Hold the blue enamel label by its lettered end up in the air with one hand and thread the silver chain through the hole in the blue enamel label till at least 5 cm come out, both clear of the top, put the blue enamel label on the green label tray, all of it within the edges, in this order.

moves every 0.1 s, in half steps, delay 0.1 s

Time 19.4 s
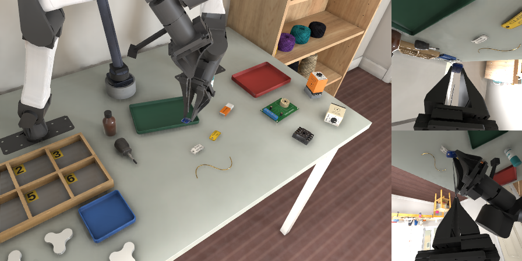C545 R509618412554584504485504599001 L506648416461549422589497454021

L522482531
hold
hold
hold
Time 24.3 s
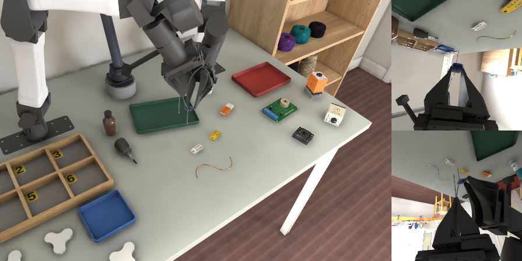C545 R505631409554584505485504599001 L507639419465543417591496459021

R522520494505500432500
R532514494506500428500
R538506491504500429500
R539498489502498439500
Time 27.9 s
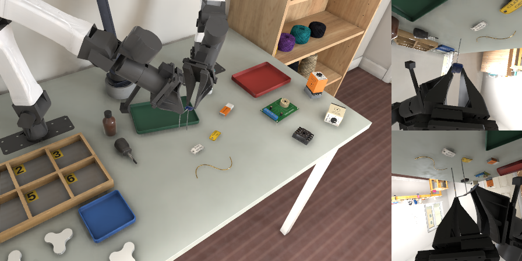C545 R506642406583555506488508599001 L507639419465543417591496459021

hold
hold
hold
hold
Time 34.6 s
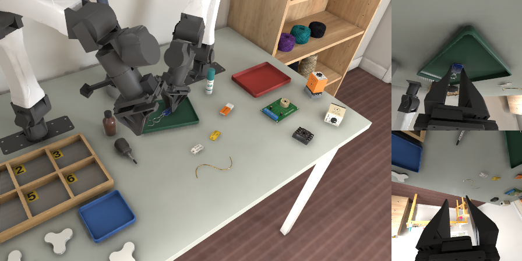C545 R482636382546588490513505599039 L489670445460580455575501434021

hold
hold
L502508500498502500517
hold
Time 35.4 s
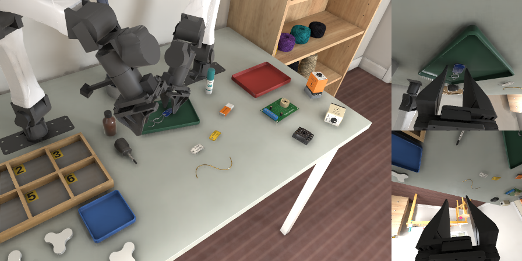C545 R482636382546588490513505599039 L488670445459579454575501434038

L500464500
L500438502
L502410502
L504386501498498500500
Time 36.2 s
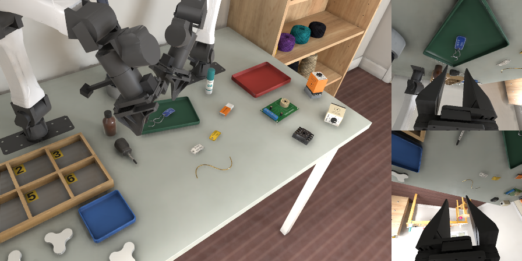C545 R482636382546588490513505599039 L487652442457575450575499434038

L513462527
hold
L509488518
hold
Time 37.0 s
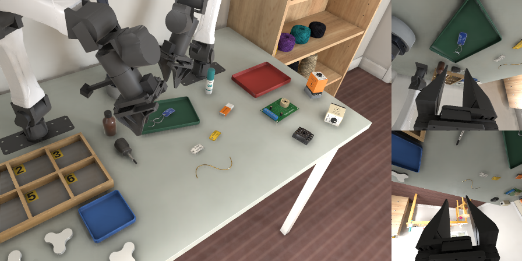C545 R482636382546588490513505599039 L489645446459579455575501434038

hold
hold
hold
hold
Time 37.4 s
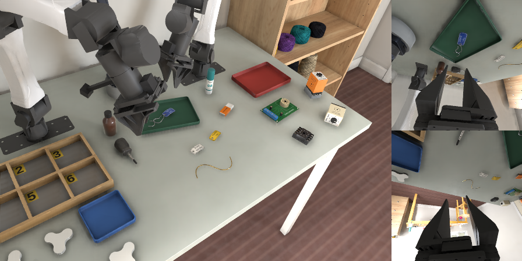C545 R482636382546588490513505599039 L489645446459579455575501434038

hold
hold
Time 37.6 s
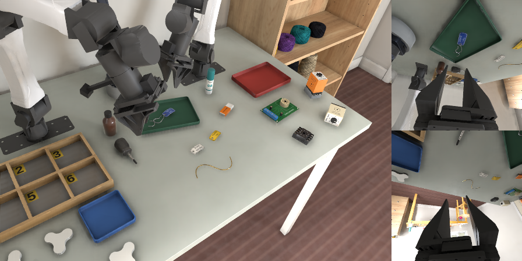C545 R482636382546588490513505599039 L489645446459579455575501434038

hold
hold
hold
hold
hold
hold
hold
hold
hold
hold
hold
hold
hold
hold
hold
hold
hold
hold
hold
hold
hold
hold
hold
hold
hold
hold
hold
hold
hold
hold
hold
hold
hold
hold
hold
hold
hold
hold
hold
hold
hold
hold
hold
hold
R498500489
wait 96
done
